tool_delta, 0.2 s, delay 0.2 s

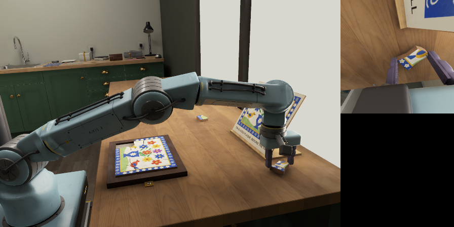R 270 371 643, 0 100 0, 98 0 18, 59. Base. Camera 397, -2 30 95, 100 5 0

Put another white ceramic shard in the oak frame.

R530463458500500522496 B500500500
